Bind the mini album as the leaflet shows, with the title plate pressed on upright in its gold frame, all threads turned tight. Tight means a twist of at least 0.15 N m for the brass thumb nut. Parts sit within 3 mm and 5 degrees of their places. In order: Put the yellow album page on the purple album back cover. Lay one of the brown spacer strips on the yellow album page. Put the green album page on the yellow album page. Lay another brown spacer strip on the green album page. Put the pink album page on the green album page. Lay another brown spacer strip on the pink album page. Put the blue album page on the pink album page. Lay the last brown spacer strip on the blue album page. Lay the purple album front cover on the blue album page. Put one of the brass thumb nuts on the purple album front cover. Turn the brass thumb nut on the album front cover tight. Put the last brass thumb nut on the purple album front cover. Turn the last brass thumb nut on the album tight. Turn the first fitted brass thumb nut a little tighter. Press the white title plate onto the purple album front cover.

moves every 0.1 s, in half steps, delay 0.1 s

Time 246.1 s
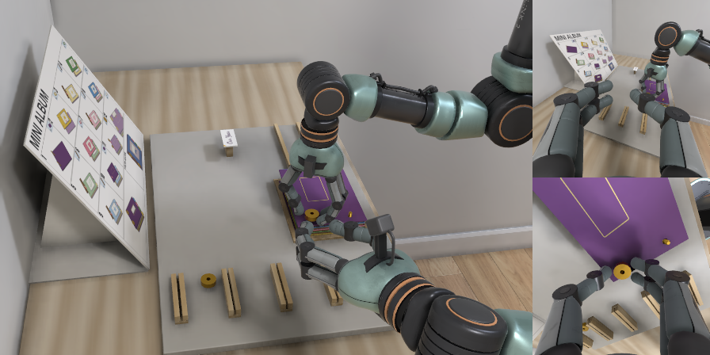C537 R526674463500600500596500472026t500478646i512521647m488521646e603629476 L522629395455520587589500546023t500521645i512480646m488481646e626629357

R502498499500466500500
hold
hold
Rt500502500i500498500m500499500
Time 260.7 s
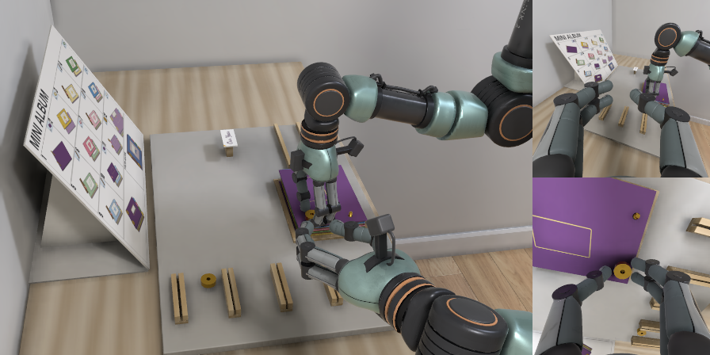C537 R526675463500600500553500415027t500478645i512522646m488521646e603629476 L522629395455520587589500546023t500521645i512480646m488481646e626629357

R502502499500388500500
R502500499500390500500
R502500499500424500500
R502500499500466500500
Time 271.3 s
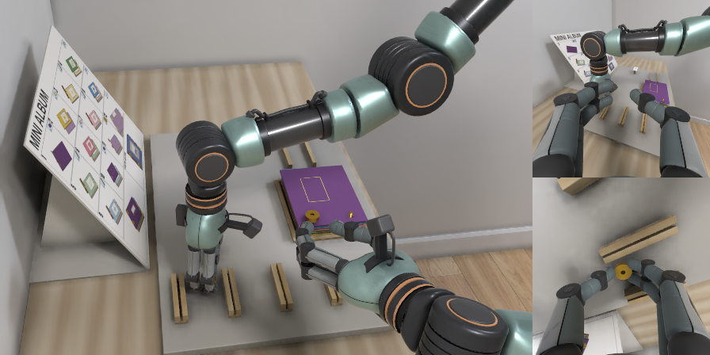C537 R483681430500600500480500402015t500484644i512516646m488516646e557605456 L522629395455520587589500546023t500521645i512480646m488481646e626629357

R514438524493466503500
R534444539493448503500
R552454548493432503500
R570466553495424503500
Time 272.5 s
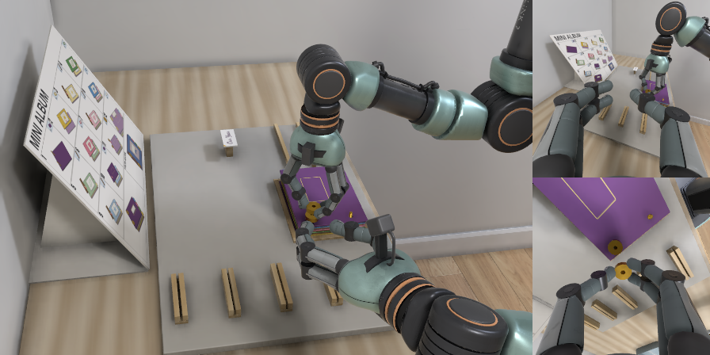C537 R528666458501600496592498460015t500484644i512516646m488516646e604629471 L522629395455520587589500545023t500521645i512480646m488481646e626629357

R563500529504458500500
R536498518502474499500
R512498507500490500500
hold
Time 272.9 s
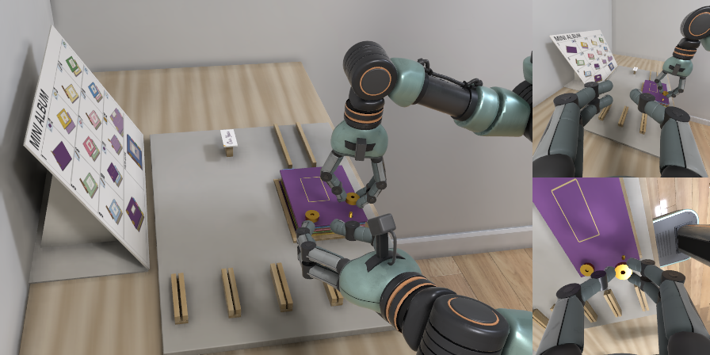C537 R543666464500600500600500491015t500484644i512516646m488516646e619629474 L522629395455520587589500546023t500521645i512480646m488481646e626629357

R501498502502500499500
hold
hold
hold
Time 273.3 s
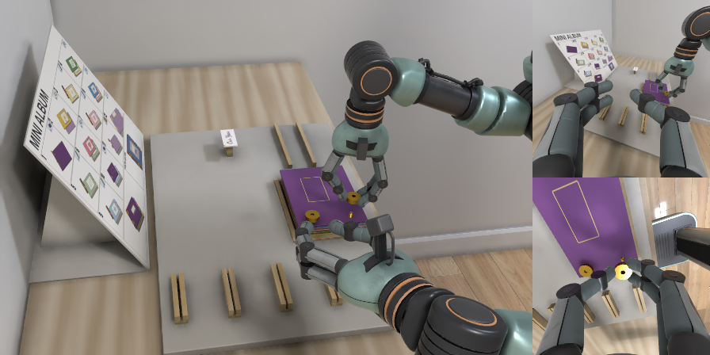C537 R543666465500600500600500493015t500484644i512516646m488516646e619629474 L522629395455520587589500546023t500521645i512480646m488481646e626629357

hold
hold
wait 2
R501508502499500498500
R501518502
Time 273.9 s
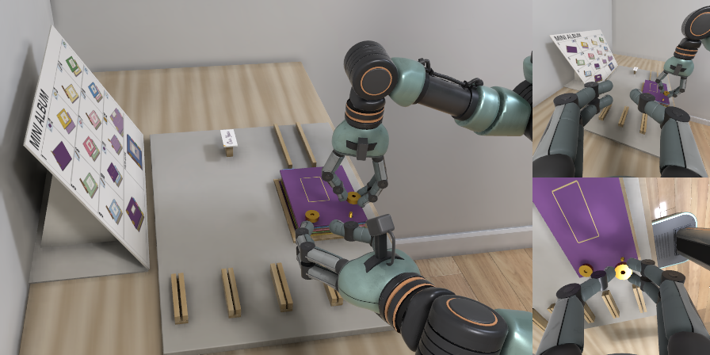C537 R543666465500600500600500493015t500484644i512516646m488516646e619629474 L522629395455520587589500546023t500521645i512480646m488481646e626629357

R500522504499500498500
R502520504498500496500
R501516502
R501512502
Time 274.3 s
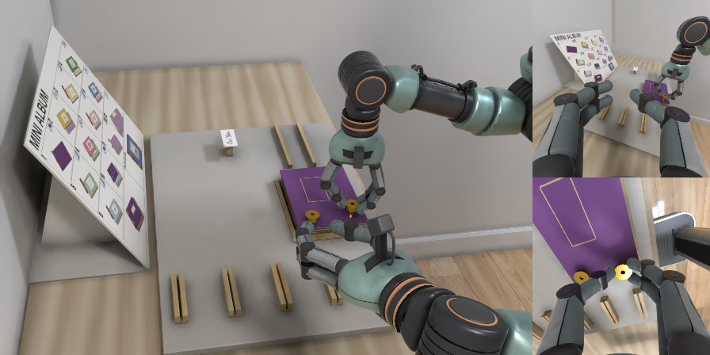C537 R543671465503600499600497493015t500484644i512516646m488516646e618629477 L522629395455520587589500546023t500521645i512480646m488481646e626629357

R503510501
R503510501
R503508501
R503504501500508500500
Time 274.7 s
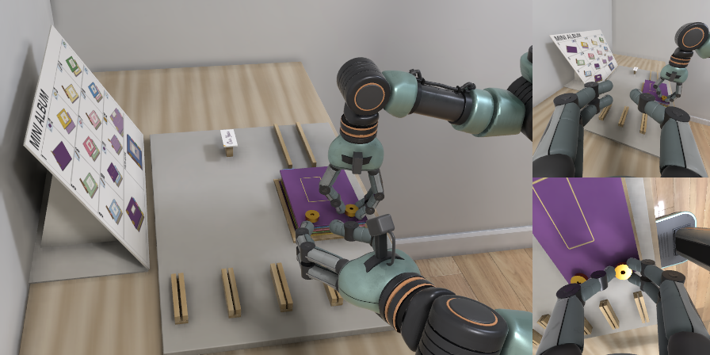C537 R543674466503600499600497493015t500484644i512516646m488516646e619629478 L522629395455520587589500546023t500521645i512480646m488481646e626629357

R503502501500546500500
R503502501500588500500
R503500501500606500500
R503500501500612500500
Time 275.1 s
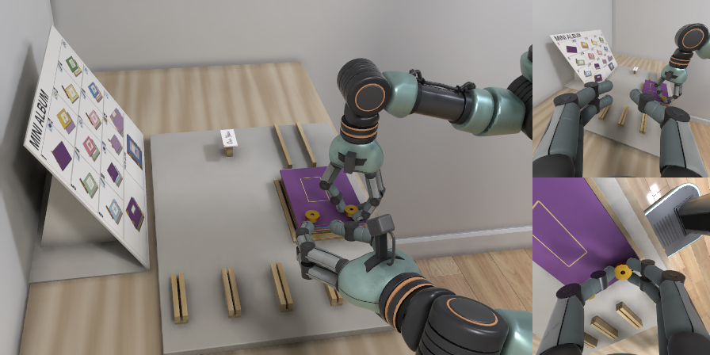C537 R543674466502600498587497451014t500484644i512515646m488516646e619629479 L522629395455520587589500546023t500521645i512480646m488481646e626629357

R504500500500614500500
R504500500501614502500
R504500498500610500500
R504500498498612501500
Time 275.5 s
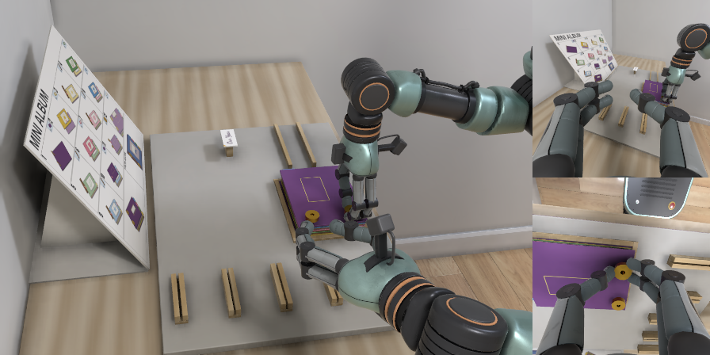C537 R544674466500600498521498402014t500484644i512515646m488515646e621629479 L522629395455520587589500546023t500521645i512480646m488481646e626629357

R504500498498610501500
R504500498500612500500
R503500496500612500500
R503500496500610500500
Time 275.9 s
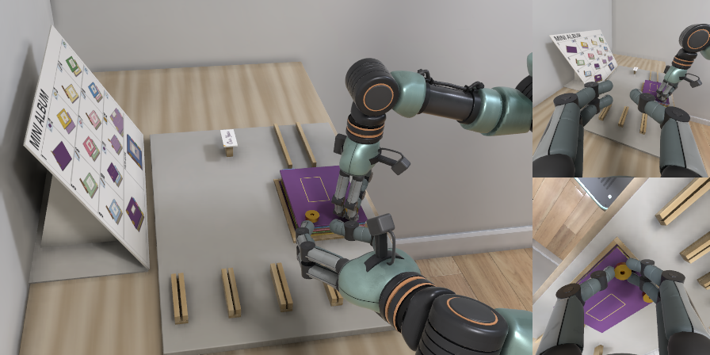C537 R544674466498600499441498419014t500484644i512515646m488515646e622629479 L522629395455520587589500546023t500521645i512480646m488481646e626629357

R503500496500610500500
R501500497500614500500
R500502496498612501500
R500500496500612500500
